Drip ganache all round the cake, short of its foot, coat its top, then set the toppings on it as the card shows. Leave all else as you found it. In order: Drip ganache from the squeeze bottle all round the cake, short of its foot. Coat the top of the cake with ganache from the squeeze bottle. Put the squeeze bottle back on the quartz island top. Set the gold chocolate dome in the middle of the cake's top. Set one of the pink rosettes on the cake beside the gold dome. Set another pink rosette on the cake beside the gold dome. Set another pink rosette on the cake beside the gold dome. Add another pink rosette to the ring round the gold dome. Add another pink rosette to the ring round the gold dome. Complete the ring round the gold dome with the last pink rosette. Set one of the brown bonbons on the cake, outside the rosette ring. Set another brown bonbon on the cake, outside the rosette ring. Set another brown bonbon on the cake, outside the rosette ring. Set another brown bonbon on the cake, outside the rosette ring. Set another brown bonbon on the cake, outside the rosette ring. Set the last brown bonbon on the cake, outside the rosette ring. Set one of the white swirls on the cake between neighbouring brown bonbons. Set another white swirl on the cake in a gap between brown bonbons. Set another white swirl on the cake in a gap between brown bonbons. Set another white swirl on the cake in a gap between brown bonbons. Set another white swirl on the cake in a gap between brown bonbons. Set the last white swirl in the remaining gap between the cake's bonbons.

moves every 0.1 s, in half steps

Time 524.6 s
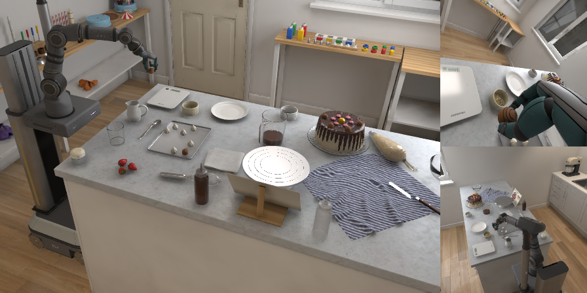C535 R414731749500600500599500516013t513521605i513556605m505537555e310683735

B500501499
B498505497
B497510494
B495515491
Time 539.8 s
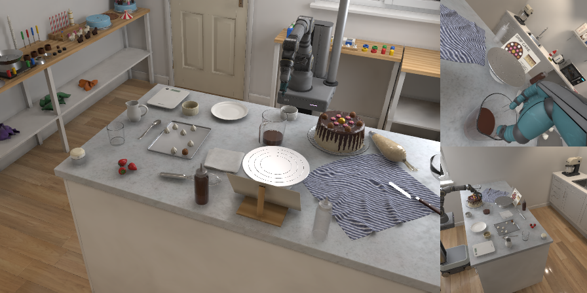C535 R573732695500600500464500407020t513516604i513562605m505536562e609686793

R411492502500514500500
R444496501
hold
hold
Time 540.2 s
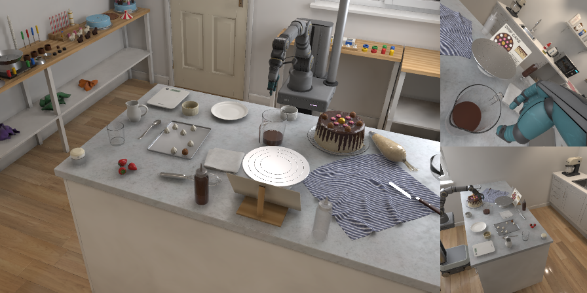C535 R562731695501600500458500409020t513516604i513562605m505536562e605688790

hold
hold
hold
hold
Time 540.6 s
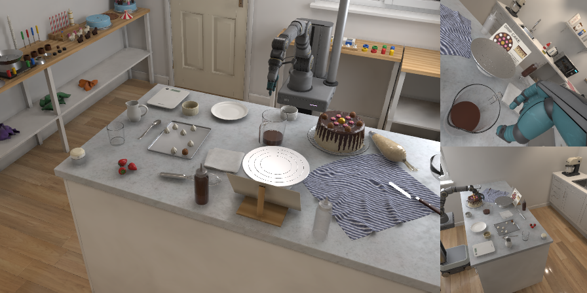C535 R561731695500600500458500409020t513516604i513562605m505536562e605688790

hold
R502500499
hold
hold
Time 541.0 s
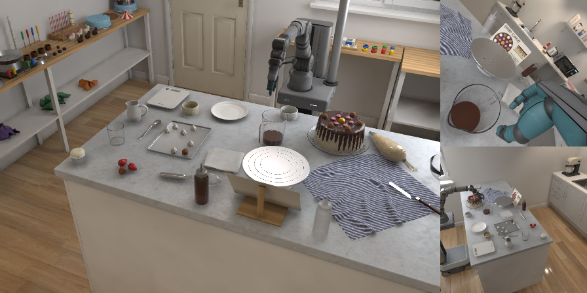C535 R561731695500600500458500409020t513516604i513562605m505536562e605688790

hold
hold
B500499500
B499496501
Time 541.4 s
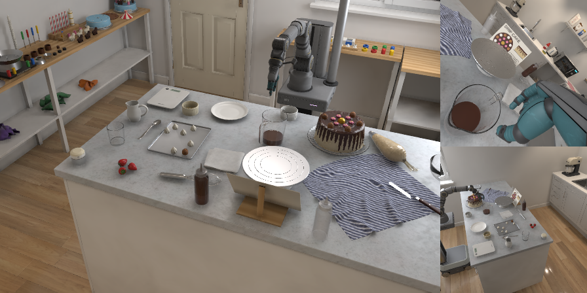C535 R562731695500600500458500409020t513516604i513562605m505536562e605688790

B498492502
B497487504
B497483505
B496478506
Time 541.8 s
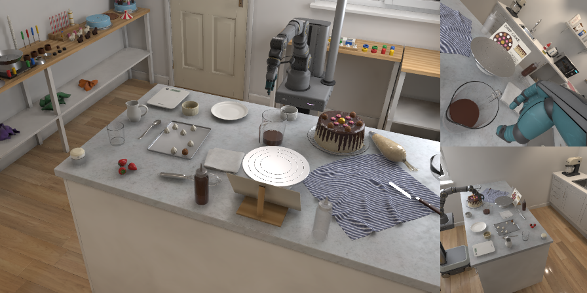C535 R559731697500600500459500409020t513516604i513562605m505536562e601688793

R496500502 B495474507
B494470508
B493466509
B493462510
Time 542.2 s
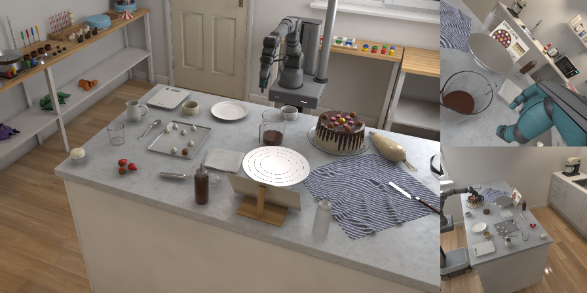C535 R551731703500600500461500408020t513516604i513562605m505536562e592688799

B492458511
B491455512
B490451513
B490448514
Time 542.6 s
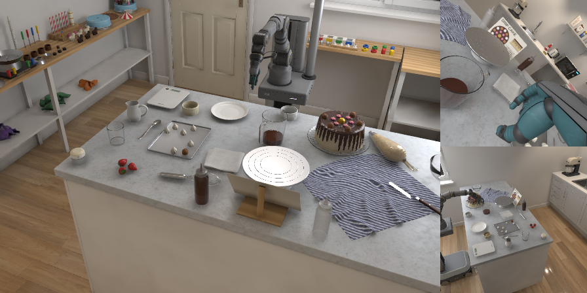C535 R540731711500600500464500407020t513516604i513562605m505536562e577688809

B490444515
B489441516
B489439517
B488437517
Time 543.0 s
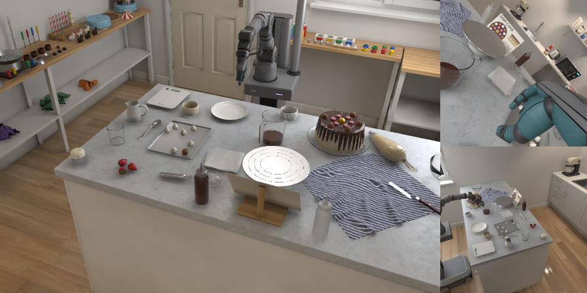C535 R524731721500600500469500405020t513516604i513562605m505536562e557688820

B488434518
B487431519
B487429519
B486428519
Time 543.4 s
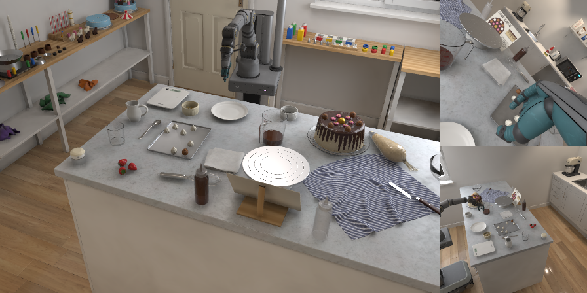C535 R505731731500600500474500403020t513516604i513562605m505536562e532688832

B486427520
B486426520
B487425520
B487424520
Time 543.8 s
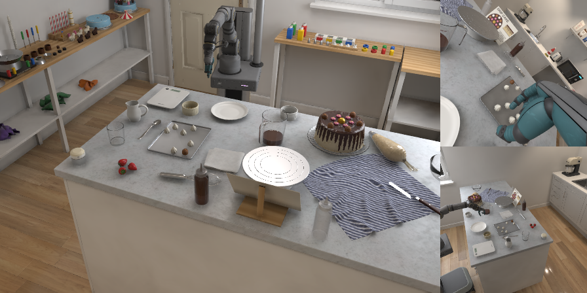C535 R485731742500600500480500402020t513516604i513562605m505536562e505688844

B486424521
B486424521
B486424521
B486424520
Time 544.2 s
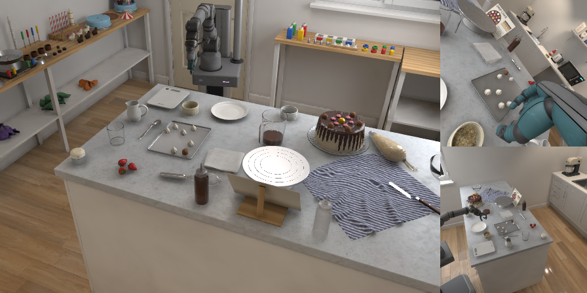C535 R463731751500600500486500401020t513516604i513562605m505536562e477688854

B486425520
B486427520
B486428520
B487429519
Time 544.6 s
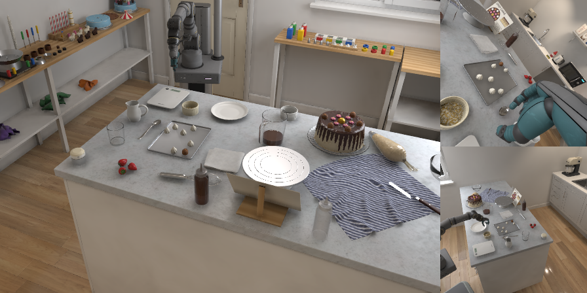C535 R441731759500600500492500400020t513516604i513562605m505536562e449688863

B487430518
B488432518
B488435518
B488438517
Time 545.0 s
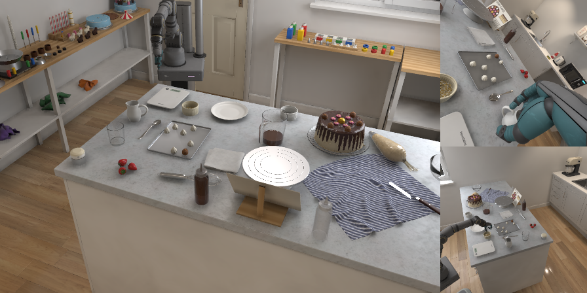C535 R420731765500600500497500400020t513516604i513562605m505536562e423688869

B488440516
B489443515
B490446515
B491449514
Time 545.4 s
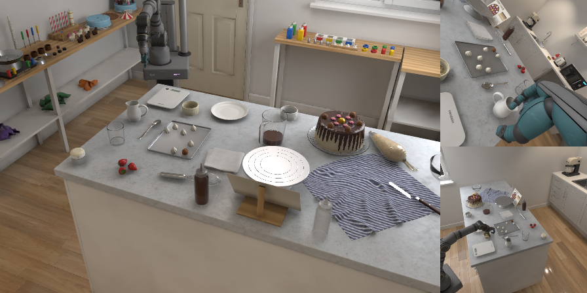C535 R402731769500600500502500400020t513516604i513562605m505536562e400688873

B491452513
B492456512
B492460511
B493464510
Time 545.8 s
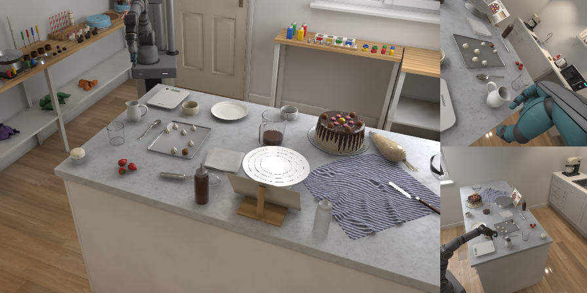C535 R388731771500600500505500400020t513516604i513562605m505536562e383688875

B493468509
B494472507
B495476506
B497480505
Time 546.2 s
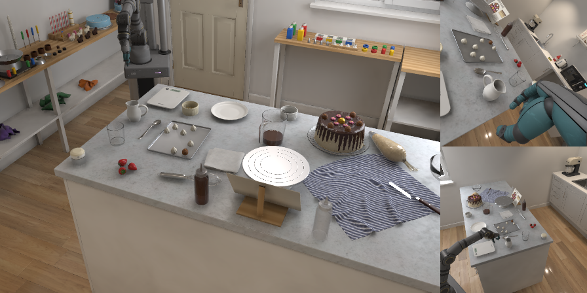C535 R379731773500600500508500400020t513516604i513562605m505536562e371688877

B497485504
B498489503
B499494502
hold
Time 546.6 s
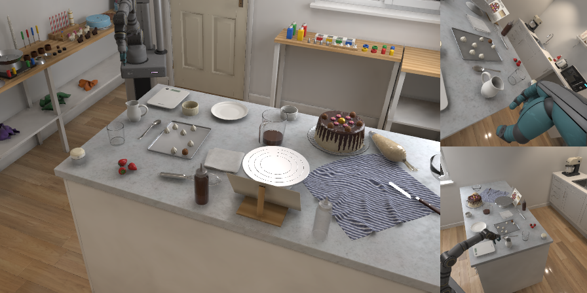C535 R375731773500600500509500400020t513516604i513562605m505536562e366688877

hold
hold
hold
hold
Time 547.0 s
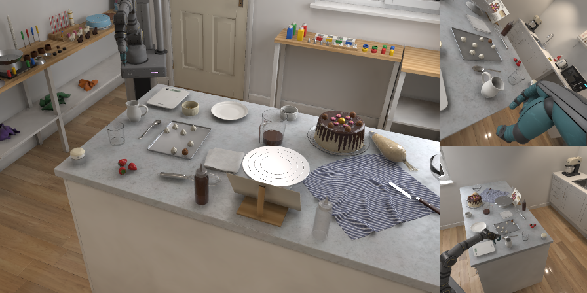C535 R376731773500600500509500400020t513516604i513562605m505536562e366688877

B501498501
B503495504
B506490508
B509486512
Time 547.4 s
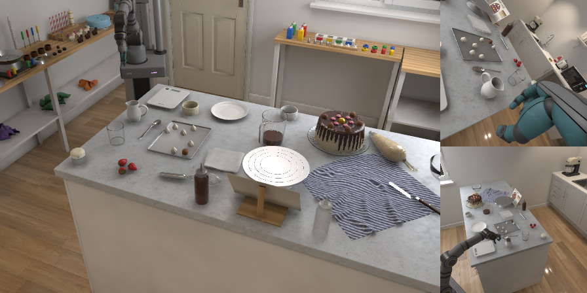C535 R376731772500600500510500400020t513516604i513562605m505536562e365688876

B513481516
B516476520
B519472524
B521468528
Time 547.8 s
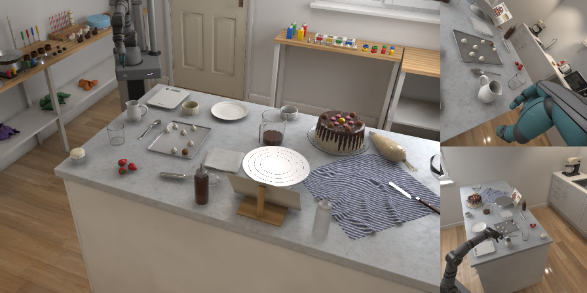C535 R375731765500600500515500401020t513516604i513562605m505536562e359688868

B524464531
B526460534
B529457537
B532454540
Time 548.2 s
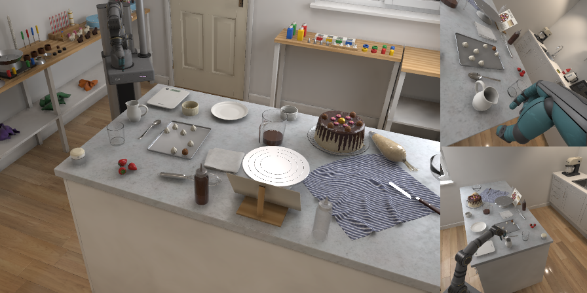C535 R376731754500600500525500403020t513516604i513562605m505536562e350688855

B534451542
B536448545
B537446547
B539443549
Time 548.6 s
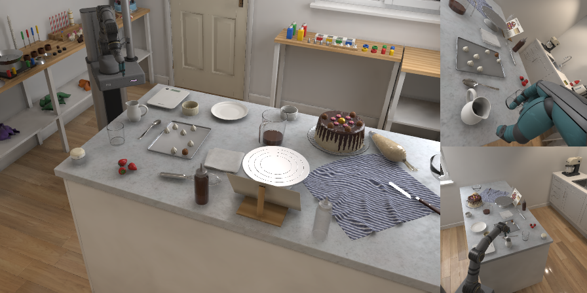C535 R379731739500600500538500407020t513516604i513562605m505536562e340688836

B541442550
B542440552
B542439553
B543438553
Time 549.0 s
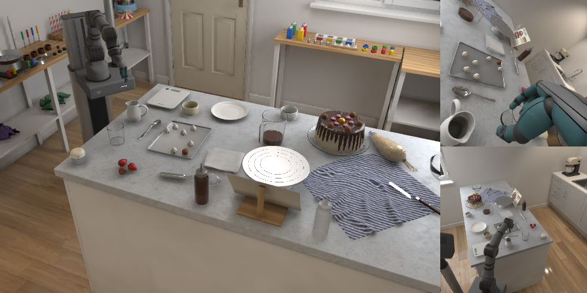C535 R384731723500600500551500414020t513516604i513562605m505536562e331688812

B544438553
B544438554
B543438554
B543438554
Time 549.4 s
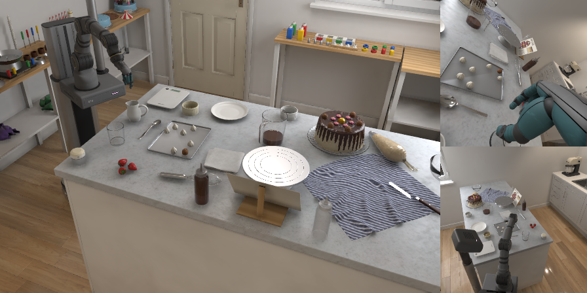C535 R393731706500600500564500423020t513516604i513562605m505536562e326688786

B543439553
B542441552
B540443550
B539444548
